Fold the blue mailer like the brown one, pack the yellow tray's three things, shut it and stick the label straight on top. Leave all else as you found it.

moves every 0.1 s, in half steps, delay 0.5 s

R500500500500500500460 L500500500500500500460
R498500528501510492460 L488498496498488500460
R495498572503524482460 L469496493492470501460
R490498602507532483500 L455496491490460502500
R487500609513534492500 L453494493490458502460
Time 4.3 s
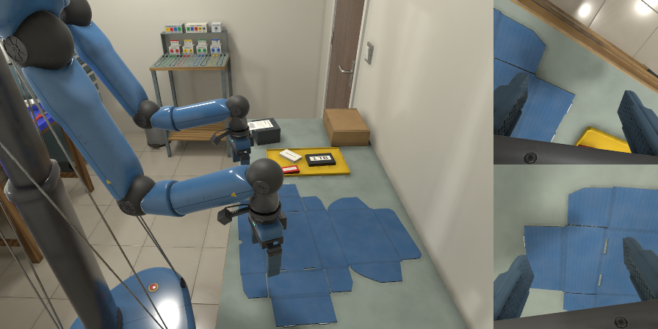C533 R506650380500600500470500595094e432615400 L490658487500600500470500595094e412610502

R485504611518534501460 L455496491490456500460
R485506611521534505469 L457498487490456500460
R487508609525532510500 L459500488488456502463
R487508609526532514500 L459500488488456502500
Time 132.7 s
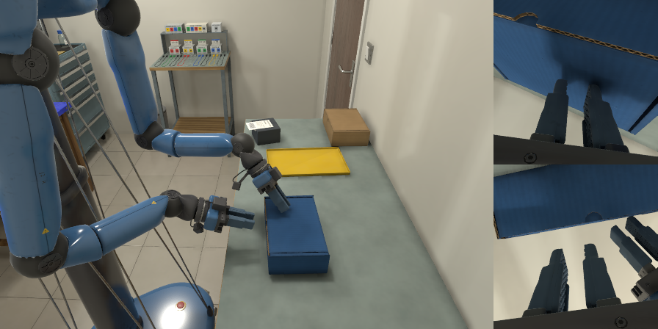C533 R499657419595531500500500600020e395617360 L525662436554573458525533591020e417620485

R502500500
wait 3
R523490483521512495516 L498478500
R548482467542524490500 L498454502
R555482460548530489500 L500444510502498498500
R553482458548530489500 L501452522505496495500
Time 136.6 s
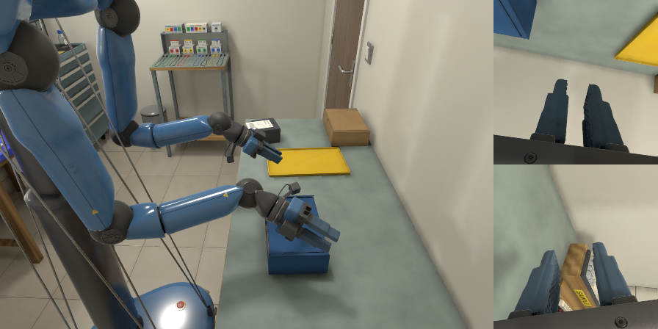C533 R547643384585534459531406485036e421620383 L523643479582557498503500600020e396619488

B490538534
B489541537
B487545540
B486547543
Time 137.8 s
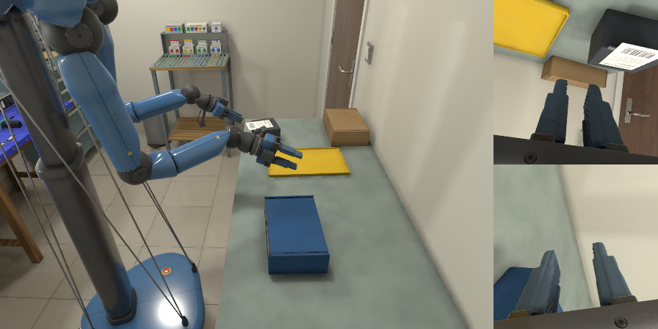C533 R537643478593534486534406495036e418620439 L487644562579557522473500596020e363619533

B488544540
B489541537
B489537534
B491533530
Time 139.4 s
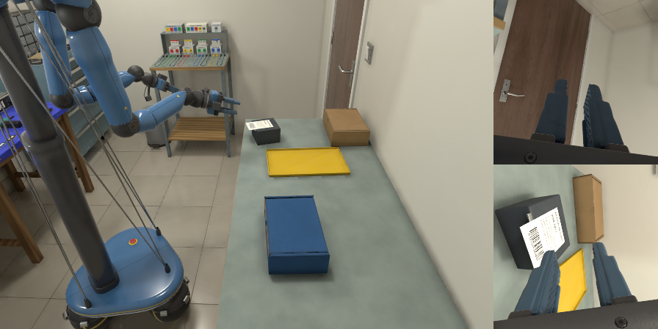C533 R486643586592534521533406508036e390620506 L409643645566557549440501580020e304619572

hold
hold
hold
R500504500 L500504500
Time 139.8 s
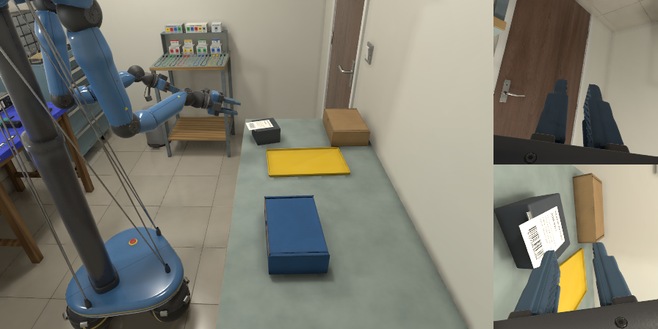C533 R487643585592534521533406508036e390620505 L409643644566557549440500580020e304619572

R500516500e500516500 L500516500e500516500
R500530500e500534500 L500532500e500534500
R500540500e500542500 L500540500e500542500
R500538500e500540500 L500538500e500540500
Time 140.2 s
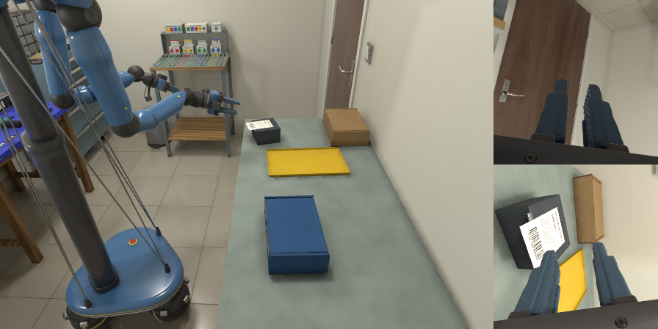C533 R487643585592534521533406508036e390620505 L409643645566557549440500580020e304619572

R500528500e500532500 L500528500e500532500
R500512500e500516500 Le500516500
hold
hold
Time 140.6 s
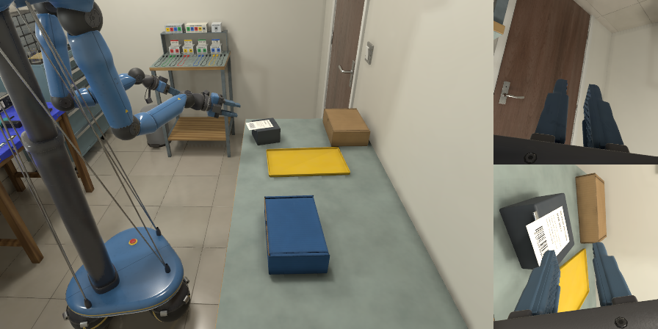C533 R487647585592534521533406508036e390623505 L409648645566557549440500580020e304622572

hold
hold
R502538490500502500500
R503568480500504500500
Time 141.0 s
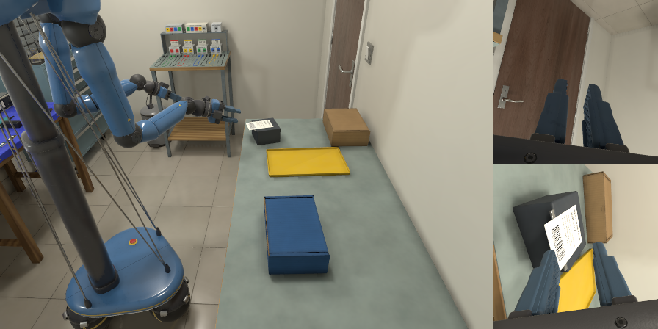C533 R487653585592534521533406508036e390630505 L409653645566557549440500580020e304629572

R502550484
R501516494
hold
hold
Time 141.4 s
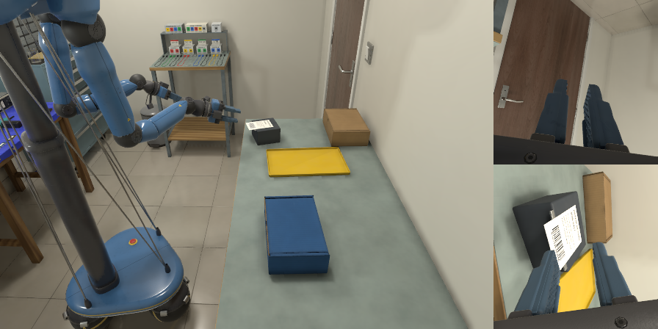C533 R487653585592534521533406508036e390630506 L409653645566557549440500580020e304629572

R521506507
R545512513
R551510512
R541506508
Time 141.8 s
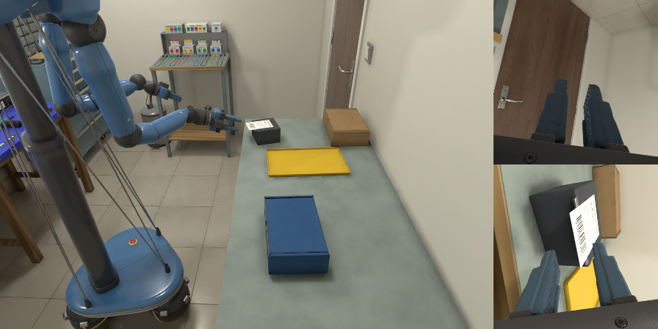C533 R487662582592534519533406507036e390630505 L409653645566557549440500580020e304629572

R522502503
R506498501
hold
hold
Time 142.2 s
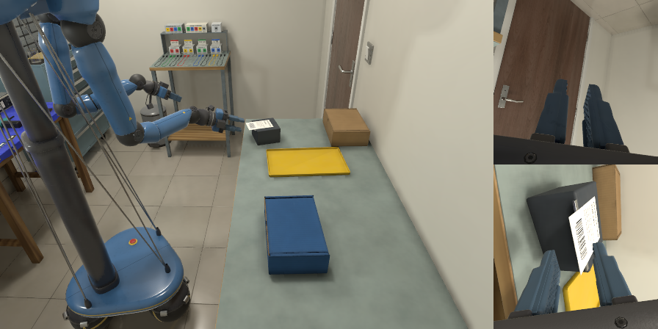C533 R492664584592534519533406507036e393629508 L409653645566557549440500580020e304629572

R498500500500500500464
R500500500
hold
hold
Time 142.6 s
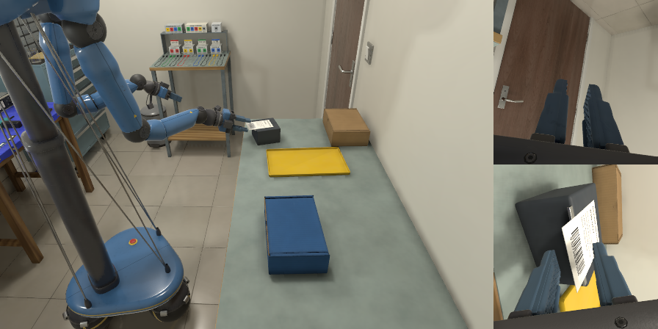C533 R498665585592534519533406508036e396628512 L409653645566557549440500580020e304629572

hold
hold
hold
hold
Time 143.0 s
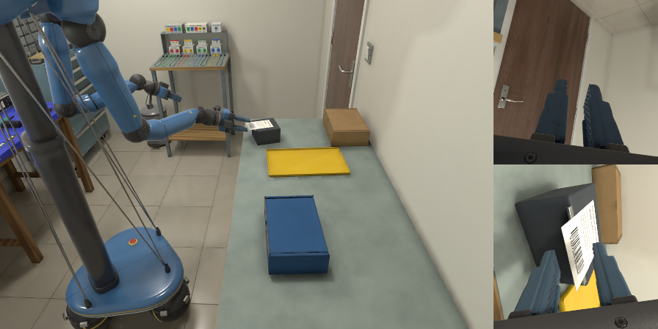C533 R498665585592534519533406508036e396628511 L409653645566557549440500580020e304629572

hold
R496484497
R494460497
R492444497
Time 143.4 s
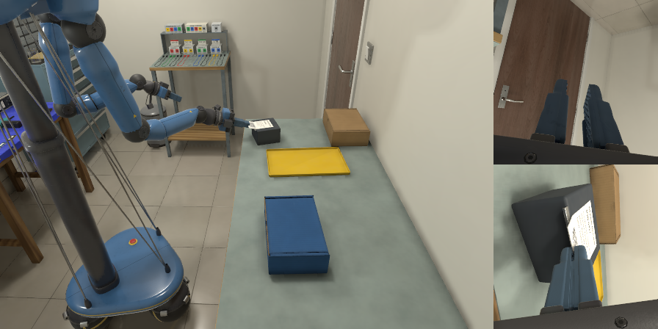C533 R498663585592533519533406507001e396628512 L409653645566557549440500580020e304629572

R495440495
R500446476
R505458452500502500500
R510476425500504500500
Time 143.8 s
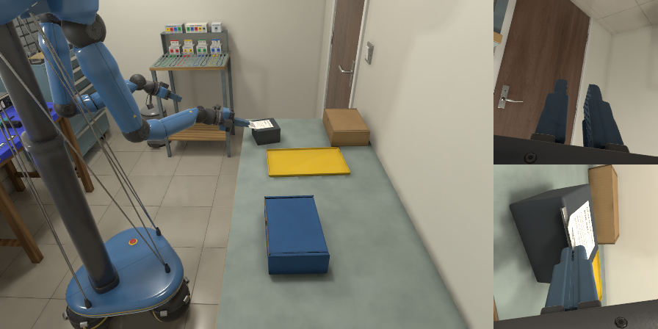C533 R498662585592533520533406507000e396628511 L409653645566557549440500580020e304629572

R513492403500504500500
R514498393500504500500
R515498391500506498500
R513500393500506498500
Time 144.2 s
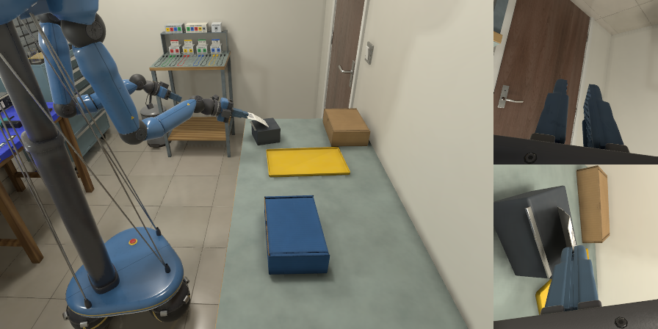C533 R497650582592534519533406508000e394629508 L409653645566557549440500580020e304629572

R513500393500504500500
R514500393500504500500
R514500393500506500500
R514500393500506500500
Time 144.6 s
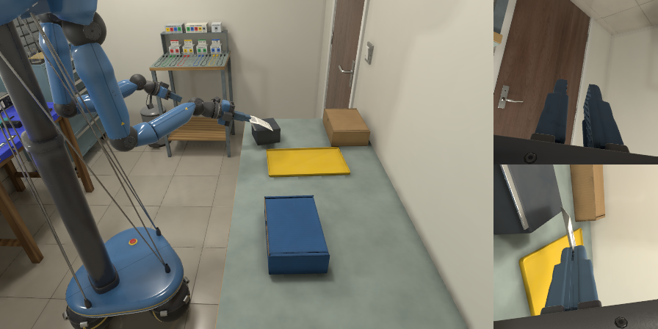C533 R500647563592535517534406507000e387630499 L409653645566557549440500580020e304629572

R514500393
R514500393500504500500
R514500393500506500500
R514502393498506500500
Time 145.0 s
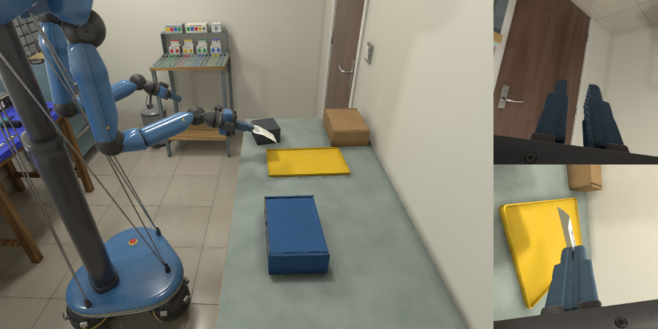C533 R503647539593534514534406505000e378630493 L409653645566557549440500580020e304629572

R514502393498506500500
R514500393
R514500395500504500500
R513500393500506500500
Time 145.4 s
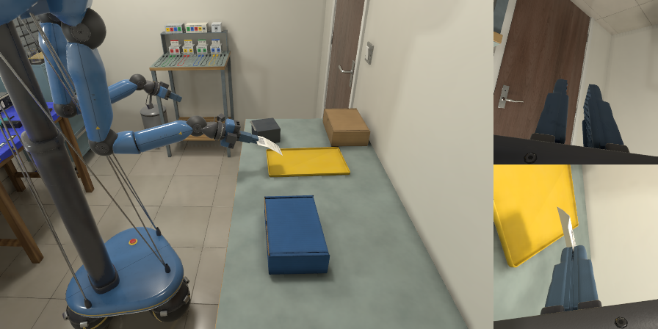C533 R506647515593534512534406504000e373630494 L409653645566557549440500580020e304629572

R513502393
R514500393500504500500
R514500393500506500500
R514500393498506500500
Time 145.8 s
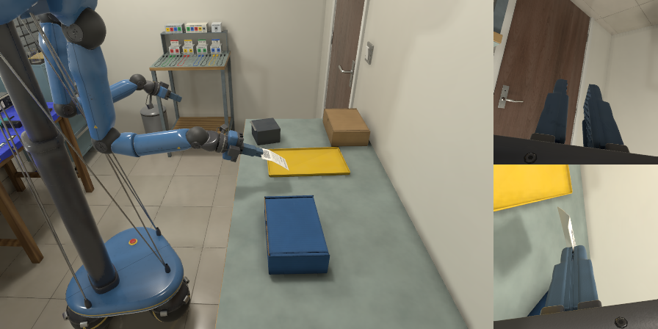C533 R510647492594534508534406503000e375630496 L409653645566557549440500580020e304629572

R514500393
R512500395500504500500
R513500393500506500500
R514500393500506502500
